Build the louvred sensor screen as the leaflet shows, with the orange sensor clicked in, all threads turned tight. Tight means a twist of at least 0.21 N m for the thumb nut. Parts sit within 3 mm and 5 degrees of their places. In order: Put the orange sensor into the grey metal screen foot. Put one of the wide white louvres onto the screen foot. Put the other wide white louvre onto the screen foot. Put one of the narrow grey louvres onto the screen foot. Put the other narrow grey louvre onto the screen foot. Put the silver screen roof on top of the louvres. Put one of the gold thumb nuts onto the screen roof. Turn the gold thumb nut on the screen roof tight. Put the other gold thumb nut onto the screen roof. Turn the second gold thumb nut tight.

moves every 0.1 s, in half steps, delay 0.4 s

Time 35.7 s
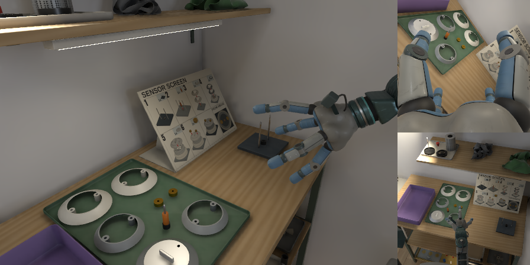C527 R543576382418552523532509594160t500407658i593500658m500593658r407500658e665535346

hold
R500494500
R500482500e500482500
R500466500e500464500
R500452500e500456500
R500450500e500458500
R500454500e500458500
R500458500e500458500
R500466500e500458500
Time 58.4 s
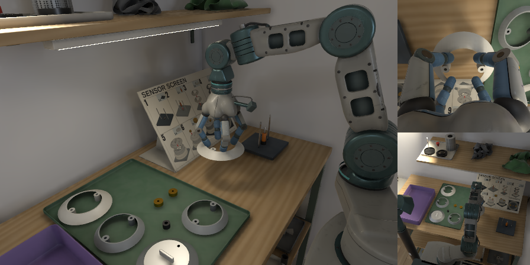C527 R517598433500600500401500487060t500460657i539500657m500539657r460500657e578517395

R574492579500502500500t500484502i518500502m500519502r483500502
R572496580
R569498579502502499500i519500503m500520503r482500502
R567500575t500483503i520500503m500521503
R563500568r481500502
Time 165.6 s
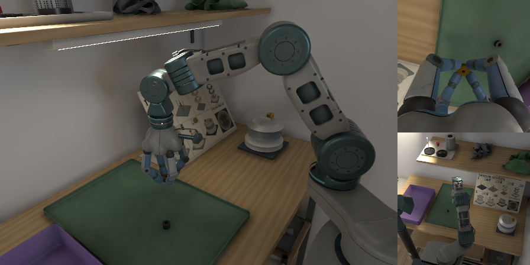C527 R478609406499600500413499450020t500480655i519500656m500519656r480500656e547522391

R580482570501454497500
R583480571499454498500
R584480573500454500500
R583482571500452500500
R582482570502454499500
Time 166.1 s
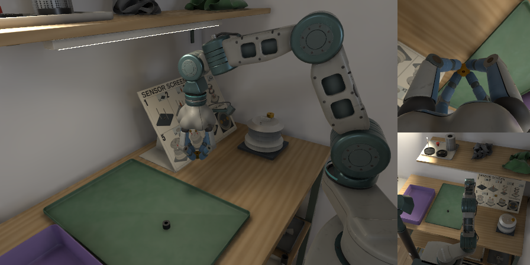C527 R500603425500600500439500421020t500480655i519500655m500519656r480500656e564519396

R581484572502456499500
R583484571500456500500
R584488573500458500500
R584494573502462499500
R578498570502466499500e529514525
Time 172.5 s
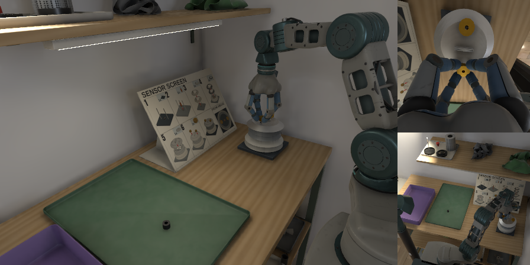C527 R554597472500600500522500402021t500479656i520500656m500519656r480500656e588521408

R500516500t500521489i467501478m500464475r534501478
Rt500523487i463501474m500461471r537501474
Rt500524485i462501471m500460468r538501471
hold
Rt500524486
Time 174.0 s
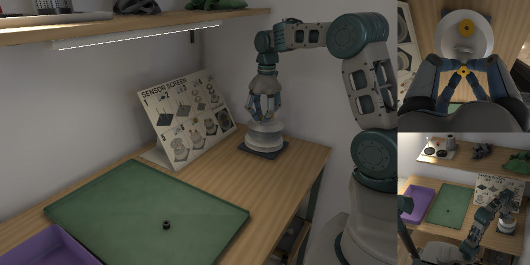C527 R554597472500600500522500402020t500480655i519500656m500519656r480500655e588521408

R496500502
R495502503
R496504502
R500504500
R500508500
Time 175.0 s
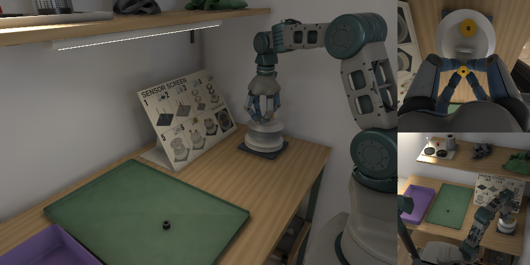C527 R554599472500600500522500403021t500479656i520500656m500519656r480500656e587522409

Rt500519490i469500480m500467478r531500480
Rt500517492i472500483m500470481r528500483
hold
R500500500500520500500
R500500500500548500500
R498500501500578500500t500518491i472500482m500469480r529500482
R498500501500600500500t500520488i468500478m500466476r532500478e499502503
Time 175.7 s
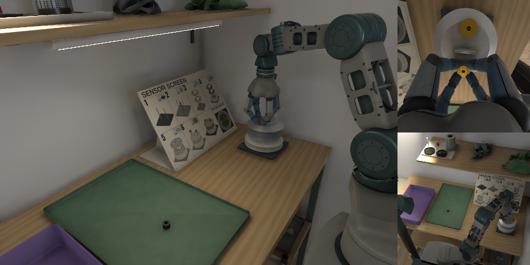C527 R554600472500600500522500403021t500479656i520500656m500519656r480500656e587522409

R498502501500612500500t500523487i464500475m500462473r536500475
R499500503500616500500t500524485i462500472m500460469r538500472
R499500503500618500500t500525485
R499500503500616500500i462500471
R499500503500616500500
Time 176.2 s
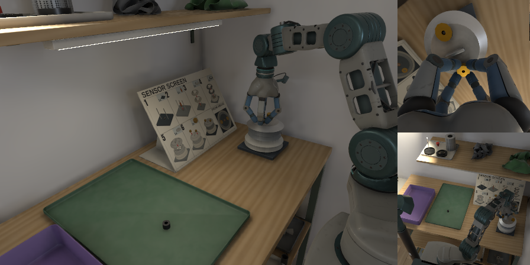C527 R553600472500600500451500413020t500480656i519500656m500519656r480500656e587522409

R500500504500616500500
R502500504500618500500
R502500504500618500500
R502500504500616500500e498500501
R502500504500616500500
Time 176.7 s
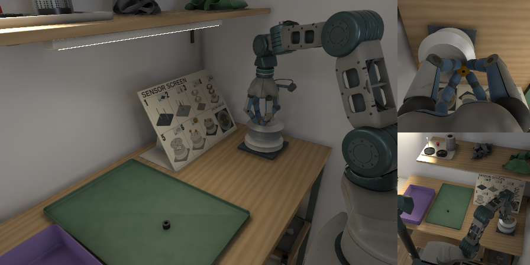C527 R553600472500600500400500501020t500480656i519500656m500519656r480500656e584520409

R504500503500618500500
R504500503500618500500
R504500503500616500500
R505500502500616500500
R504500500500618500500
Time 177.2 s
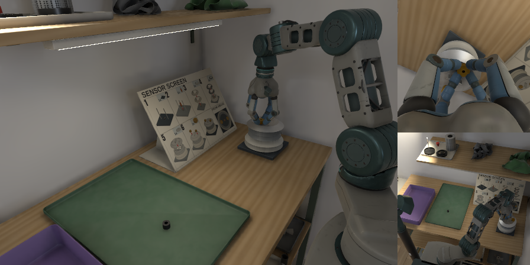C527 R553600472500600500454500589020t500480656i519500656m500519656r480500656e583519409

R504500500500618500500e495496498
R504500500500616500500
R504500500500616500500
R504500498500618500500
R504500498500618500500
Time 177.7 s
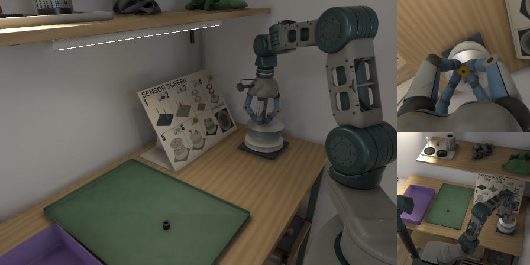C527 R553600472500600500547500588020t500480656i519500656m500519656r480500656e580518407

R504500498500618500500e489498497
R502500499499616498500
R501500497499616498500
R501500497500616500500
R501500497500582500500
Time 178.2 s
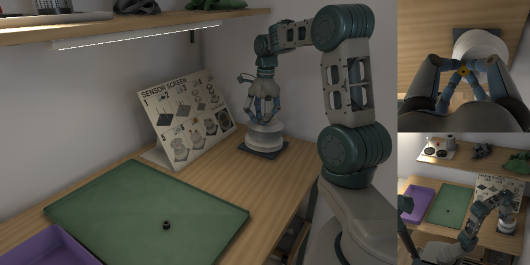C527 R554600472500600500600500501020t500480656i519500656m500519656r480500656e577517406

R502500499500536500500
hold
hold
hold
R501498497500494500500t500517491i473500483m500472482r527500483
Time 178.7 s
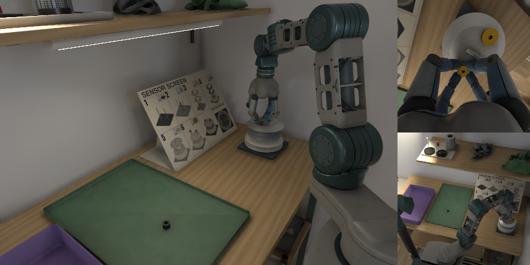C527 R554600472500600500562500422020t500480656i519500655m500519656r480500656e573517405

R501494497500484500500t500504498i493500497m500493497r507500497
R501492497500458500500t500499500i501500500m500502500r498500500e513500502
R501492497500430500500t500497500i503500500m500504500r497500500e517502502
R501490497500406500500t500497500i503500500r497500500e515502503
R499492498500390500500i502500499e515502503
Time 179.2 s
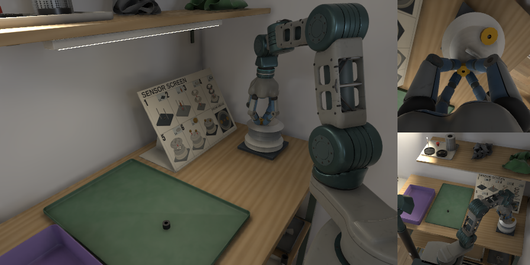C527 R554600472500600500564500423021t500479656i520500656m500519656r480500656e574517405

R500496500500384500500t500500499
R501498502500386500500
R500500500500386500500
R499500498500384500500t500498501i502500501m500503501r498500500
R500500500500384500500t500497502i503500502m500504501r497500501
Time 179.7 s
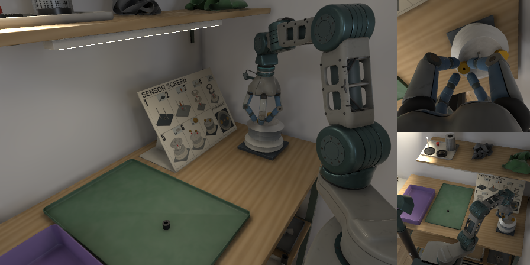C527 R554598472500600500600500500029t500475656i524500656m500523656r476500656e578517406

R500500500498386501500
R500500500498386501500i503500501m500503501r498500501
R500500500500384500500t500499500e517506507
R500500500500384500500r499500500
R500500500500386500500r499500500
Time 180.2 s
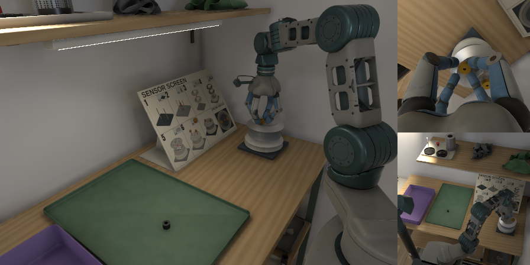C527 R554598472500600500549500587034t500473657i526500657m500526657r473500657e580518406

R498500501500386500500m500501500
R500500500500386500500
R502500499500386500500
R500500500500384500500
R500500500500384500500
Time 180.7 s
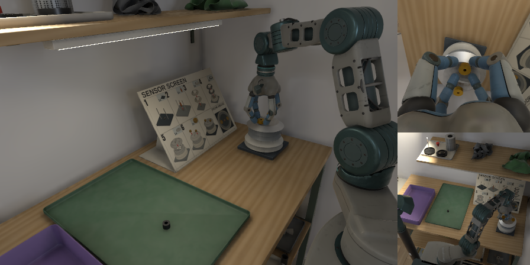C527 R554598472500600500447500585037t500472657i528500657m500528657r472500657e583519408

R500500500500386500500
R500500500500386500500
R500500500500384500500e511508503
R500500500500384500500
R502500499500386500500
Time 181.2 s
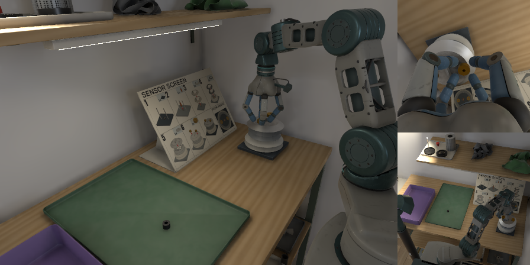C527 R554598472500600500400500496038t500472657i528500657m500529657r472500657e585520408

R497502499500386500500
R497506499500386500500
R500508500500386500500
R500508500501392502500
R500506500501432502500
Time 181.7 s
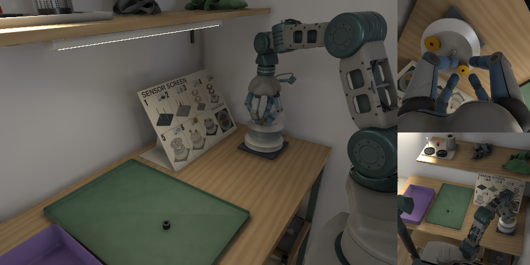C527 R554598472500600500446500416038t500472657i528500657m500529657r472500657e587521409

R502502499500474500500
R500500500
hold
hold
hold
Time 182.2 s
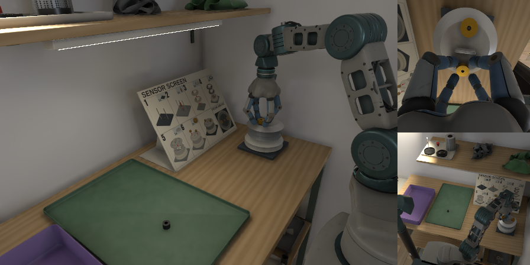C527 R554600472500600500526500404038t500472657i528500657m500529657r472500657e587522409

R500500500500504500500t500504500i495500500m500495500r505500500
R500500500500506500500
R500500500500510500500t500504500m500495500
R500500500500518500500t500504500i495500500m500495500r505500500
R500500500500538500500t500504500m500496500
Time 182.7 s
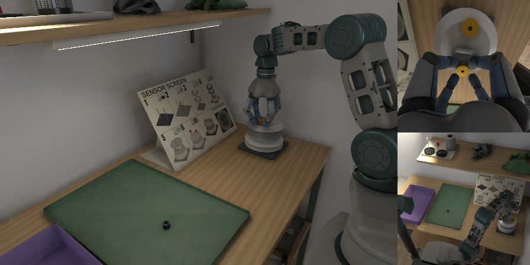C527 R554600472500600500526500403037t500472657i528500657m500528657r472500657e587522409

R500500500500562500500t500504498i493500497m500493497r507500497e502500499
R502500499500588500500t500513493i480500489m500480489r521500489
R502500499500608500500t500522487i468500478m500468479r533500478
R502498499500616500500t500522487i468500479m500468479r534500477
R502498499500618500500t500522487i467500477m500467477r535500475
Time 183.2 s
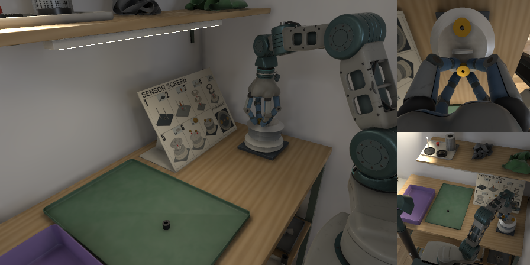C527 R554600472500600500497500400024t500477658i521500657m500521657r478500658e587522409

R502498499500620500500t500524486i465500475m500465475r538500473e497498499
R502496499499620498500t500525485i464500473m500463473r539500471
R504496498499618498500i463500472m500463472
R504498498500618500500i463500473
R504496498500620500500
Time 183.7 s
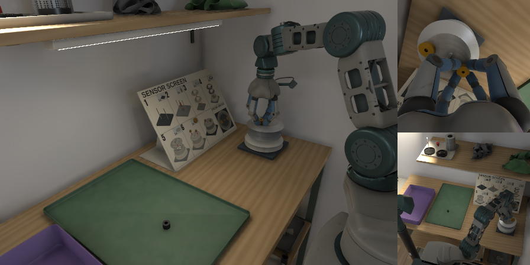C527 R553601472499600500418500443020t500479656i519500656m500519656r480500656e586521409

R504496498500620500500
R504496498497620499500e497498499
R505496497498620501500
R505496497500618500500
R504496495499618498500
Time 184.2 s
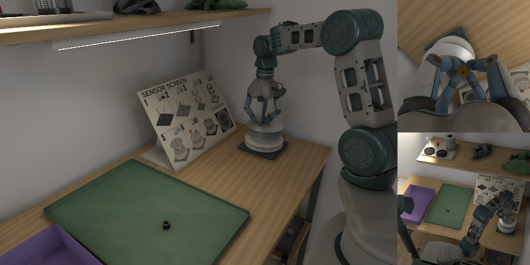C527 R553601472500600501417500556020t500480656i519500656m500519656r480500656e584519408

R504496495498620501500
R504496495500620500500
R504496495500618500500e494496497
R504496495498618501500
R503496496498618501500i462500472r539500470
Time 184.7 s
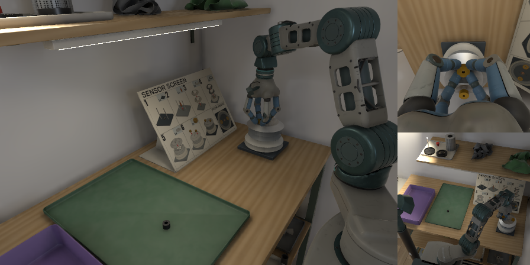C527 R553601472500600500512500599020t500480656i519500656m500519656r480500656e582518408

R502496495499620498500
R502496495499620498500
R502496495500618500500e493498495
R502496495500618500500
R503496496500618500500
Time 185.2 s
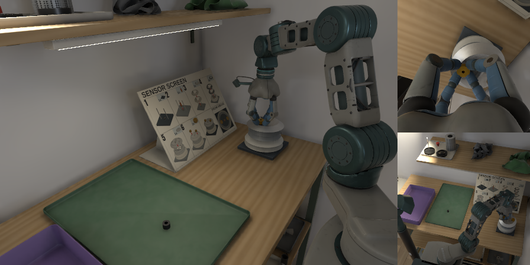C527 R554601472500600500589500545020t500479656i519500656m500519656r480500656e579518407

R501496497500620500500
R501496497500612500500
R501496497500570500500
hold
R501496497500504500500
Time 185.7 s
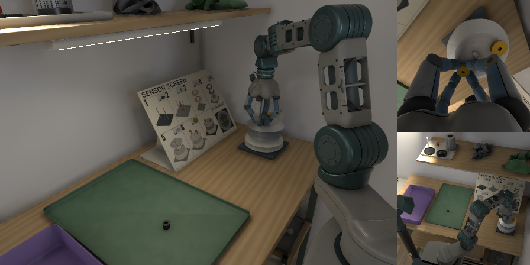C527 R554601472500600500574500432020t500479656i519500656m500519656r480500656e575517405

hold
hold
hold
R501494497500492500500t500514493i479500488m500479488r523500487
R501492497500482500500t500499500i501500500m500500499r501500500
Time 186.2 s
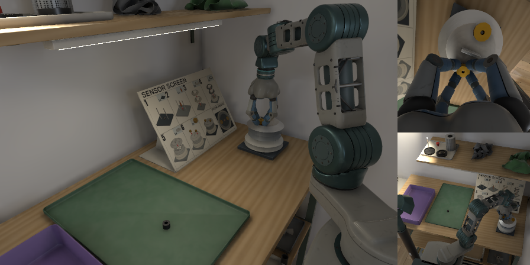C527 R554601472500600500549500413020t500479656i519500656m500518656r480500656e574517405

R501488497500458500500t500498500i502500500m500502500r498500500
R501486497500430500500t500497500i504500500m500504500r496500500e514500501
R500488500500404500500r497500499e518500504
R500494500500388500500e516502505
R500498500500382500500i501500500m500502500r498500500
R500500500500382500500t500498501i503500501m500504501r497500501
